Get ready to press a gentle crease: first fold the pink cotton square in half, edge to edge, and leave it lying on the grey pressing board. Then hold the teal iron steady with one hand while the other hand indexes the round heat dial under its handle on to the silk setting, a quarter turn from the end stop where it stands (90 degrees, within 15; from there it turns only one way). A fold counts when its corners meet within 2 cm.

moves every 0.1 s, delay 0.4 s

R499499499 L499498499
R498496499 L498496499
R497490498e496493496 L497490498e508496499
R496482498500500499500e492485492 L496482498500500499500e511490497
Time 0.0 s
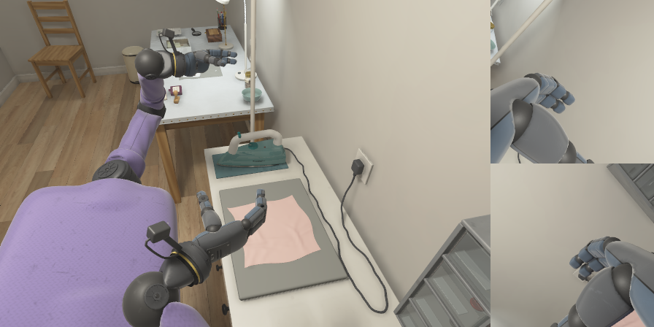C541 R493600336500504600600507500083t517489604i526592607m507592607e509641249 L487584446597504476478476406082t517511604i526408607m507408607e417636472

R496476498e490481491 L496475498e511485496
R498473499e491479494 L497472498e514481495
R499472499e492479495 L500471499e516480493
R500476499e492482495 L500476499e511483495
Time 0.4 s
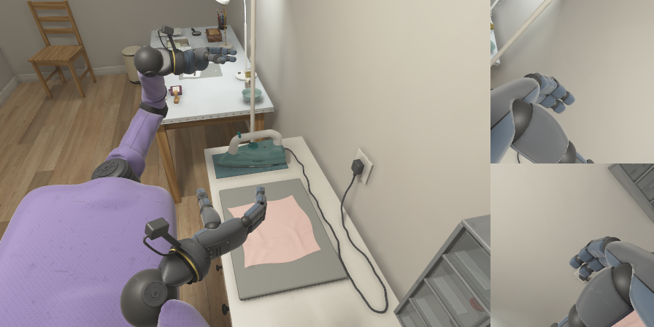C541 R492597336500504600600507500083t517489604i526592607m507592607e509639249 L486581446597504476478475406082t517511604i526408607m507408607e418635471

R499478499e492483495 L499477499e506483495
R499476499e492482495 L499476499e507482495
R500477499e492482495 L500476499e507483495
R500478499e493483496 L501478499e508484494
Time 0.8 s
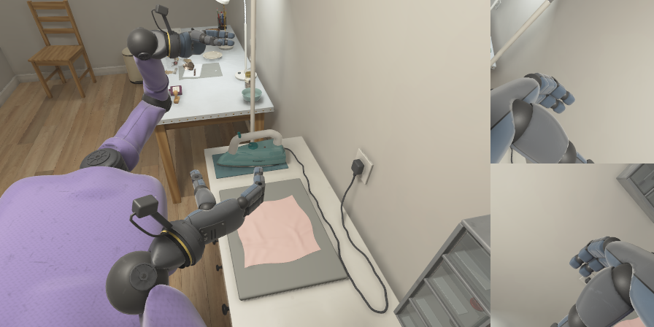C541 R491586336500504600600507500083t517489604i526592607m507592607e505629246 L486570445597504476478475406082t517511604i526408607m507408607e424627469

R501479499e494484496 L501479499e510485493
R501483499e494488496 L501483499e511489493
R501490500e495493496 L501490499e511495493
Le511501494
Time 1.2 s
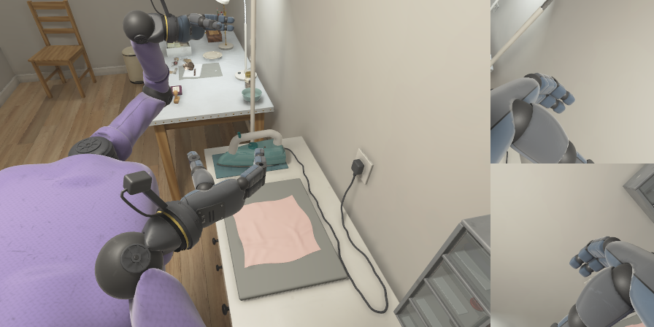C541 R492576336500504600600507500083t517489604i526592607m507592607e501620244 L486560445597504476478476406082t517511604i526408607m507408607e426619467

R499500499500500501500
hold
L499497499
hold
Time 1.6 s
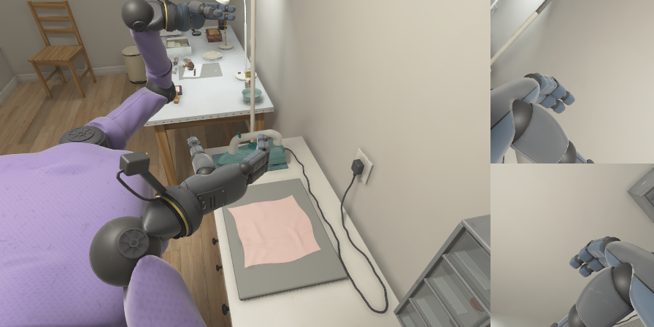C541 R493570336500504600600507499083t517489604i526592607m507592607e498614243 L486555445597504476478475406082t517511604i526408607m507408607e430615464

L502502497502500502500t500497501i500502500m500501500e496500502
R499498499 L510511493505501505500t500488503i500509501m500505501e489500505
L519520488509502507500t500495501i500504500m500502500e485499506
L527529484512502510500t500484503i500513501m500507501e492503504
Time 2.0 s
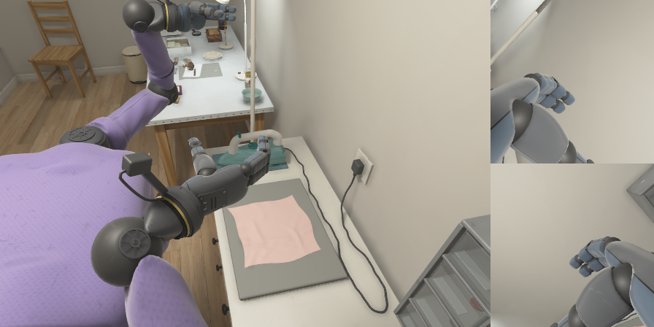C541 R493571336500504600600508500083t517489604i526592607m507592607e498614243 L487555446597504476478475406082t517511604i526408607m507408607e432615464

L530535482514503512500t500505499i500499500m500499500
L530537480515504512500
L527538479515504511500t500509498
L525539479514504511500i500498499m500498499
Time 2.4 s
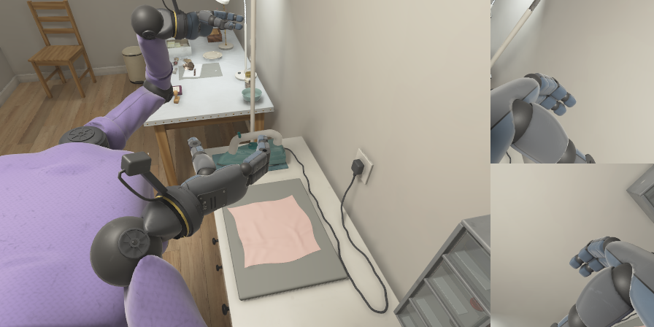C541 R493571336500504600600508500083t517489604i526592607m507592607e498614243 L493562442596514475478483404075t517503606i526413607m507413607e428615465

L522540478514505511500
L519541477515506511500
L517542476514507511500e509510495
L515541476514507511500e509508495
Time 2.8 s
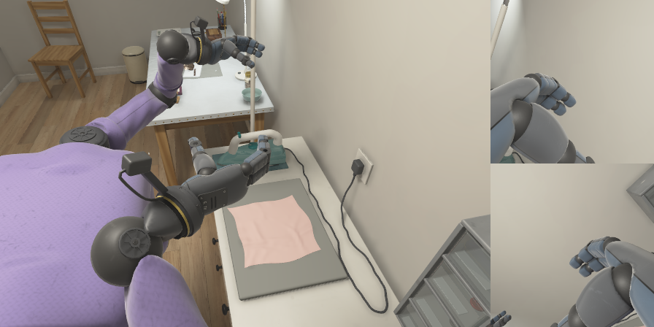C541 R493571336500504600600508500083t517489604i526592607m507592607e498614243 L506580434590536476474500403079t517507605i526412607m507412607e431618464

L512542475514507510500e510511494
L509543474514508510500e509512494
L507544474513509510500e509512493
L504543474513509509500e509512492
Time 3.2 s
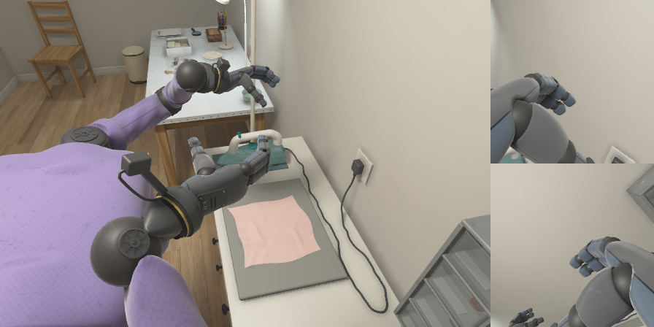C541 R493571336500504600600508500083t517489604i526592607m507592607e498614243 L514599424580555478464515408081t517508605i526412606m507412606e435623462

L501543473513510509500e509513492
L499543471513511509500e509513492
L496543471513511509500e508513493
L494541471512511508500
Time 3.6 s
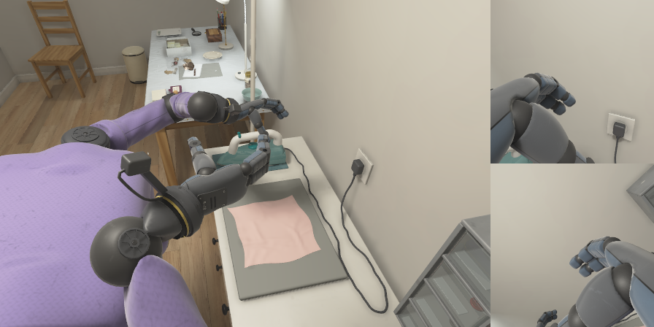C541 R493571336500504600600508500083t517489604i526592607m507592607e498614243 L518619413568571482450527418081t517508605i526412606m507412606e439628459

L491541471512512508500
L488541470512513508500
L485540469512513507500
L483539469511514506500e507512490
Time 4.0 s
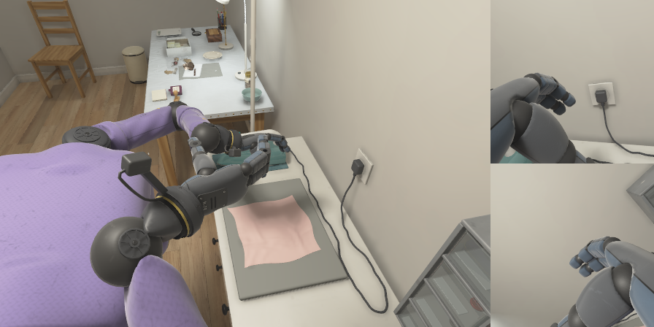C541 R493571336500504600600508500083t517489604i526592607m507592607e498614243 L517639401556582487433534434081t517508605i526412606m507412606e443633456

L480538469510514506500e507511490
L478535469510514506500e506517487
L475534468510515506500e505521485
L472533468510516506500e505518486
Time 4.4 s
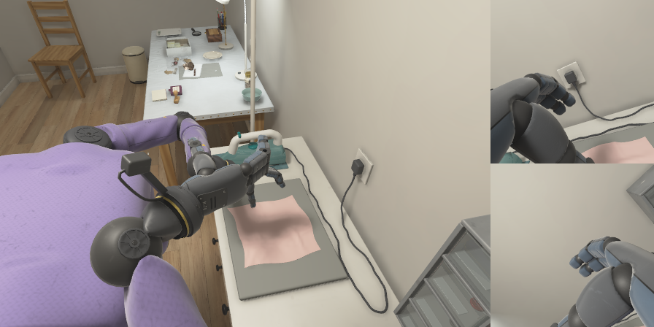C541 R493571336500504600600508500083t517489604i526592607m507592607e498614243 L511657388544589493419537455081t517508605i526412606m507412606e446640452

L473529471508515505500e505514487
L477524475506512504500e504511488
L483516482504509502500e503508491
L491506492502504501500
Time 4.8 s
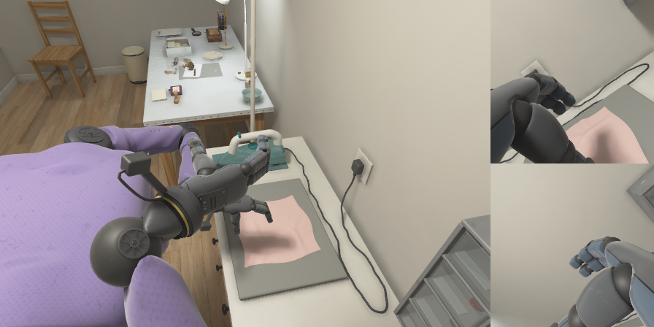C541 R493571336500504600600508500083t517489604i526592607m507592607e498614243 L501673375535594498408534480081t517508605i526412606m507412606e449647446

hold
L500499500500500500500
hold
L499499500
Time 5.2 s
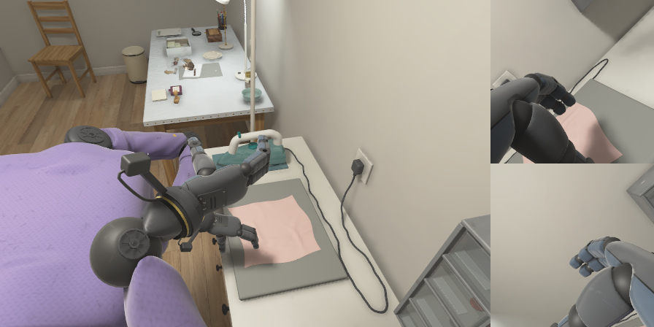C541 R493571336500504600600508500083t517489604i526592607m507592607e498614243 L492682365531595501405531498081t517508605i526412606m507412606e450652441

hold
hold
L498497500
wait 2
L499499500
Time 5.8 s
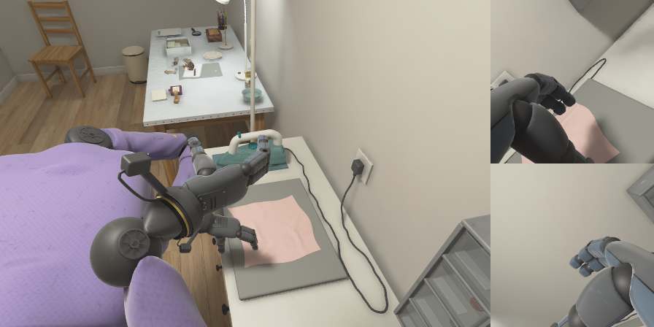C541 R493571336500504600600508500083t517489604i526592607m507592607e498614243 L492683365531595501405531498081t517508605i526412606m507412606e451653441

hold
L499500500
L501505502500500504500
L502511504500500509500
L504517506500500513500
L506521507499500515500
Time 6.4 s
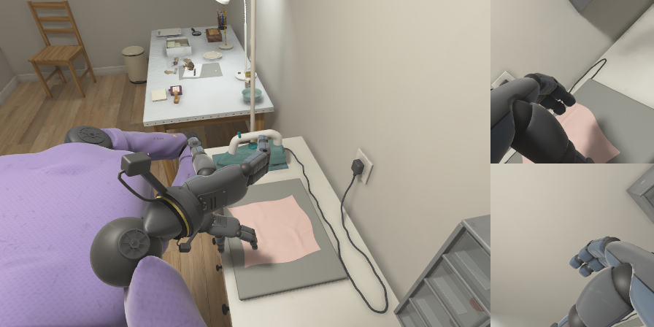C541 R493571336500504600600508500083t517489604i526592607m507592607e498614243 L492682365531595501405531498081t517508605i526412606m507412606e451653441

L505523506499500514500
L504524505499500512500e499499501
L502522503500500507500
L500519502
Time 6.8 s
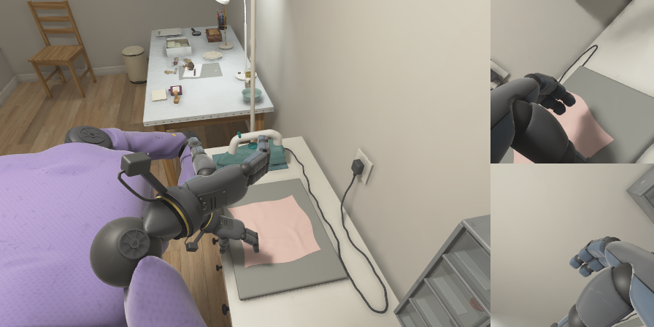C541 R493571336500504600600508500083t517489604i526592607m507592607e498614243 L493689367516599501401516498081t517508605i526412606m507412606e450652442

L499514500
L499508500
hold
hold
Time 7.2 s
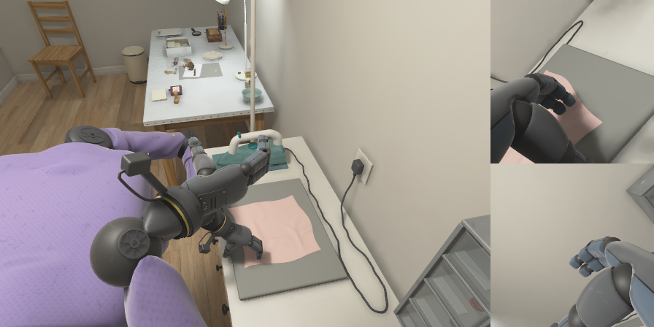C541 R493571336500504600600508500083t517489604i526592607m507592607e498614243 L495699369501600500400501498081t517508605i526412606m507412606e449653442

hold
L499500500
L499502500
L499503500
L499503499
L499499500
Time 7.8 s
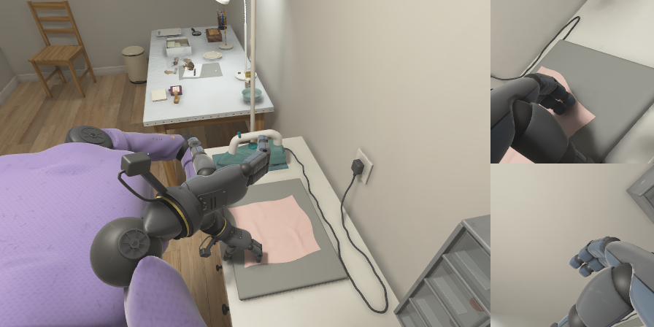C541 R493571336500504600600508500083t517489604i526592607m507592607e498614243 L495702369502600500400502498081t517508605i526412606m507412606e448655442

hold
hold
hold
hold
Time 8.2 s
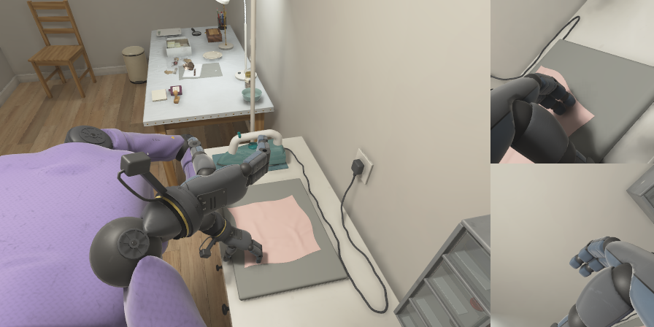C541 R493571336500504600600508500083t517489604i526592607m507592607e498614243 L495703369502600500400502498080t517508605i526412606m507412606e447655442

hold
L498501499500500497500t500497500i500501500m500501500
L498503499500500494500t500494502i500504501m500502501
L496503499500500493500t500495500i500505500m500505500
L495502499500501494500t500495500i500505500m500505500
L495502499500501495500i500505500m500505500
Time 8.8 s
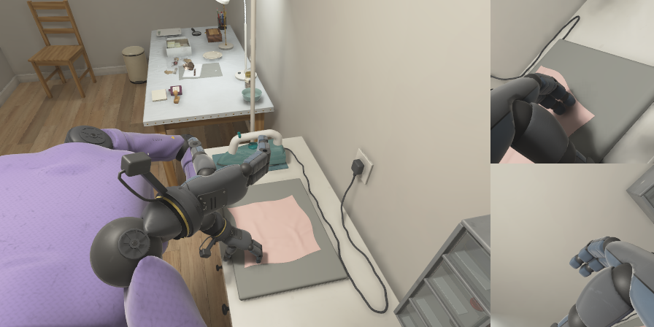C541 R493571336500504600600508500083t517489604i526592607m507592607e498614243 L495703369502600500400502498081t517508605i526412606m507412606e447655442

L495502499500500495500t500497500i500505500m500505500
L495502498500500495500t500496500i500506500m500506500
L495501498500500496500t500495500
L495500499501500497500i500506500m500506500
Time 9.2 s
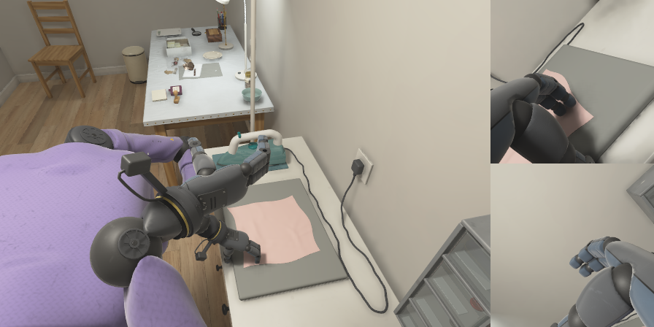C541 R493571336500504600600508500083t517489604i526592607m507592607e498614243 L494704369511599500401511498072t517502606i526415606m507415606e445658442

L496500499501500498500t500496500i500506501m500506501
L496500499500500498500t500496500i500506500m500506500
L495500498500500498500t500496500i500505500m500505500
L495500499500500498500t500496500i500505500m500505500
